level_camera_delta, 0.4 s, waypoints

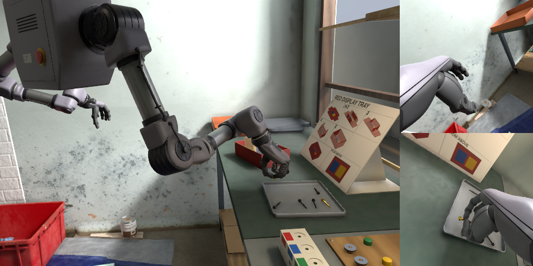R 224 408 930, -15 99 3, 97 15 -20, 0, tips 16 38 108, 21 52 109, 5 44 65, -12 41 57, -27 39 52. L -492 281 1433, 8 97 23, -31 24 -92, 70, tips 15 -4 124, 24 -89 125, 5 -89 125, -15 -90 122, -37 -90 109. Base. Camera 450, -1 25 97, 100 5 0

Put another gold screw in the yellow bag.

R499454596499490496500t501506497i500495497m500501498r500500500l500501499 L500499502500500500500t500499500i500500500m500500500r500500500l500500500 B500500500
